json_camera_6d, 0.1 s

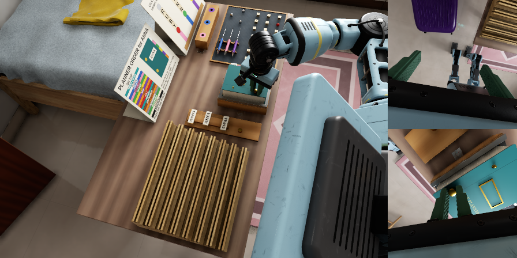R 210 -133 1074, 8 45 89, -80 -51 33, 15. L 22 345 553, 9 44 89, 28 -87 40, 110. Base. Camera 1036, -9 -44 -89
{"right": {"position": [0.210, -0.133, 1.074], "rotation": [-0.598, 0.737, -0.316, -0.798, -0.507, 0.326], "gripper": 0.015}, "left": {"position": [0.022, 0.345, 0.553], "rotation": [-0.955, -0.220, 0.199, 0.284, -0.872, 0.399], "gripper": 0.110}, "base": [0.000, 0.000, 0.000]}

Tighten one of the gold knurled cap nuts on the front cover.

{"right": {"position": [0.210, -0.133, 1.074], "rotation": [-0.883, 0.446, -0.146, -0.462, -0.773, 0.434], "gripper": 0.000}, "left": {"position": [0.022, 0.345, 0.553], "rotation": [-0.955, -0.220, 0.199, 0.284, -0.872, 0.399], "gripper": 0.110}, "base": [0.000, 0.000, 0.000]}
